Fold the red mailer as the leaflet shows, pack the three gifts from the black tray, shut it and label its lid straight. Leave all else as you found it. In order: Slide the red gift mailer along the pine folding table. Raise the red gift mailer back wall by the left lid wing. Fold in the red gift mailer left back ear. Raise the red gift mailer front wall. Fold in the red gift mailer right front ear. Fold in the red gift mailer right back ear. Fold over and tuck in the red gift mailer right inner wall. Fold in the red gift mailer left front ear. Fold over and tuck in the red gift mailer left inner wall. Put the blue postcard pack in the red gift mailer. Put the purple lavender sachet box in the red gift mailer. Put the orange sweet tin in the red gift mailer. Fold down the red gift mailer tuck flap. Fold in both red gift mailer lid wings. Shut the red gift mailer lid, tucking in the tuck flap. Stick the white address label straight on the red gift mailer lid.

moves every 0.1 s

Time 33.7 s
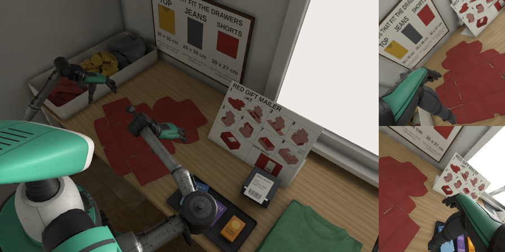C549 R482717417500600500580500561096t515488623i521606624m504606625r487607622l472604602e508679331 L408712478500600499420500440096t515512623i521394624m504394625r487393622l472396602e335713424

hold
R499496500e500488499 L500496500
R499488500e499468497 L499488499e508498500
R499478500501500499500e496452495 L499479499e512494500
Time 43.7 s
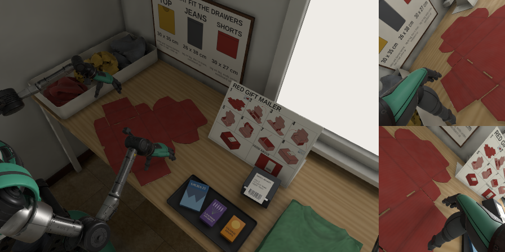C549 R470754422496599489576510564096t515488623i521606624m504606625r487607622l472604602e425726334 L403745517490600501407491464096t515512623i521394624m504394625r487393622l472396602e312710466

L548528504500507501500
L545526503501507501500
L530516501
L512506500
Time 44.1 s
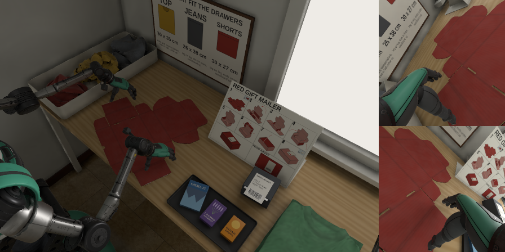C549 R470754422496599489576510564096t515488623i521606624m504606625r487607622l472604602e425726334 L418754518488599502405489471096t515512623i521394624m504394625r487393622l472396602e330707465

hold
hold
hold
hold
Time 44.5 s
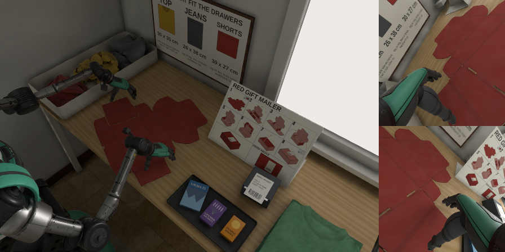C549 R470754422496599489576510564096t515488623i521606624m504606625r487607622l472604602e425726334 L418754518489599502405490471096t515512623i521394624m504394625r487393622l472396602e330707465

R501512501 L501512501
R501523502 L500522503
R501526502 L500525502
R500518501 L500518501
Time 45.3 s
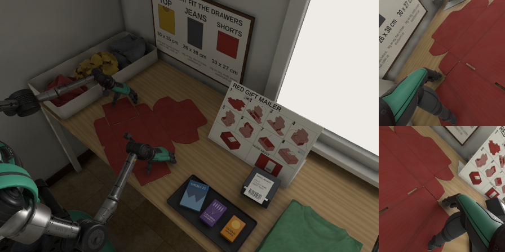C549 R470762423498600491576507564096t515488623i521606624m503606624r487607622l472604602e423727333 L418763519490599503405491471096t515512623i521394624m504394625r487393622l472396602e332708463

R498507499 L500502499
R492504499m501502501 L497501492
R487502498 L495501485
R488502499m502499502 L495501488
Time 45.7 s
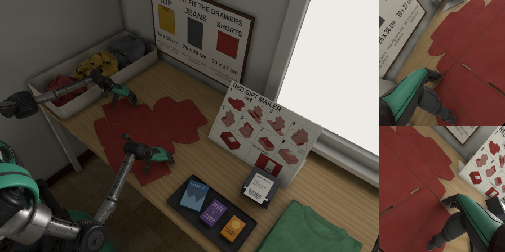C549 R467762422497600491576508564096t515488623i521606624m503611624r487607622l472604602e422728332 L417763515490599503405491471096t515512623i521394624m503392625r487393622l472396602e329710462

hold
Rm502494502
Rm502493502 L500501499m501502501
Rm503492502 B499500501
Rm503491501 Lm501503501 B493496505
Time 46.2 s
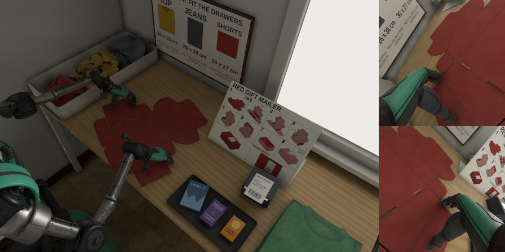C549 R467762422497600490576508564096t515488623i521606624m504610625r487607622l472604602e421728332 L416763515490599503405491470096t515512623i521394624m504392625r487393622l472396602e328711462

Rm503491501 B482488513
Rm502491501 B471479522
Rm501491502 Lm501507501 B464475527
Lm501507502 B463475528
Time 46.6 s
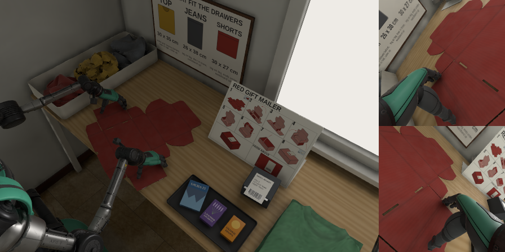C549 R459762416498600491572508569096t515488623i521607624m506605625r487607622l472604602e420728325 L403763504490599502407491465096t515512623i521393624m505394625r487393622l472396602e320711449

Lm500504501 B468478524
Rm499495501 B479485516
Rm499497500
hold
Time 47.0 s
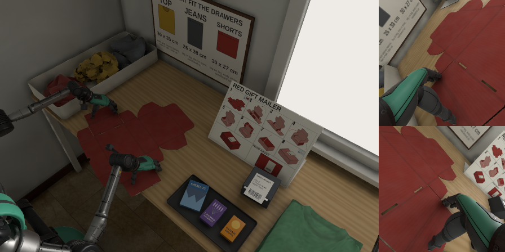C549 R455761411498600490569509572096t515488623i521606624m505602626r487607622l472604602e420728318 L396762498489599502408491461096t515512623i521394624m505397626r487393622l472396602e313711437

Rm499499500 Lm500501500
Lm499498500
Rm500504501 Lm498496500
Rm500505501 Lm498496500
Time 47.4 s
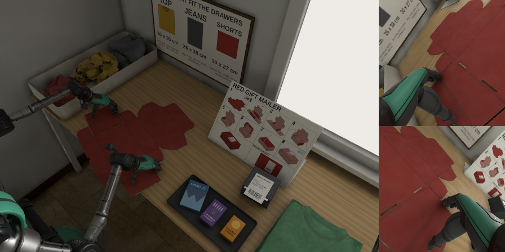C549 R455761411498599490569509572096t515488623i521606624m504602626r487607622l472604602e420728318 L396763498490599502408491461096t515512623i521394624m504396626r487393622l472396602e313711437

hold
Rm500505500 Lm499497500
Rm500506499 Lm499496500
Rm500507499
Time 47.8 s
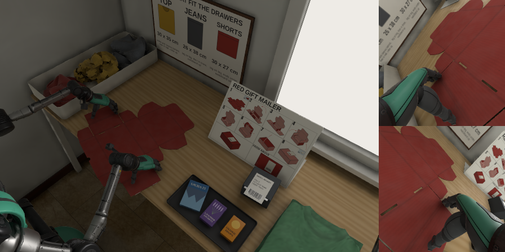C549 R455761412498599490569509572096t515488623i521606624m504603626r487607622l472604602e420728317 L396763498489599502408491461096t515512623i521394624m503393626r487393622l472396602e313711437

R501501501500500500500m500508499 L501501501500500500500m500497499
R501502501m500507499
R500504500m501505499 L500503500m500500499
R501504497499498501500 L496503494500498501500m500502500
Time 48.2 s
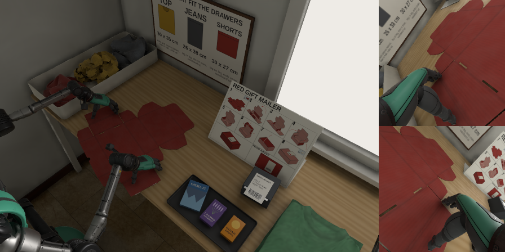C549 R455762412499600491569508572096t515488623i521606624m504609625r487607622l472604602e420728317 L396763498490599502408492461096t515512623i521394624m504392625r487393622l472396602e313711437

R503503494499496501500m501502500 L490502485500496501500
R505503492499494501500m500501501 L487502479499494501500
R505503490499494501500m499499501 L485503477499493501500m501502501
R505503490499494501500 L485502477499493501500m501503501
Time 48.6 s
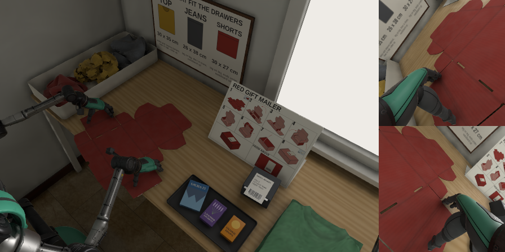C549 R457762409500600491563507577096t515488623i521606624m506612624r487607622l472604602e421727314 L391763490490599501412492453096t515512623i521394624m503392625r487393622l472396602e305716434

R505503490499494501500m498496501 L486502476499494501500
R504503490499494501500m498494501 L486502476499494501500i500501500m501503501
R504502490499494501500m498493501 L486503475499494501500
R504502491499494501500m498493502 L486502475499494501500i500501500
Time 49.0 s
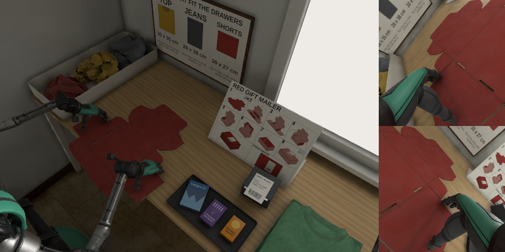C549 R459762406500600491556507583096t515488623i521606624m504609625r487607622l472604602e423727309 L385763480490600501416492446096t515512623i521395624m504393625r487393622l472396602e295720430

R504502491499493501500m499493502 L487502475499493501500m501502501
R503502491498493501500 L486503475499493501500i500501501
R503503491498494501500 L487502476499494501500m501503501
R502503494499496501500m499494501 L491502482499496502500i501500500m501503501
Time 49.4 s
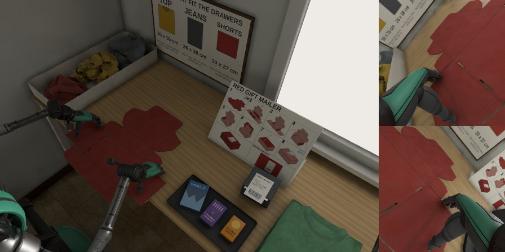C549 R460762403501600491548507588096t515488623i521606624m504608625r487607622l472604602e424725306 L380763471491600500421493439096t515512623i521395624m504393625r487393622l472396602e288723425

R501502496 L496501491i500499500
R500489497498500501500 L498488498
R499469497m500495501 L498469500498501501500
R499452497499501501500m501500500 L496453503m500501500
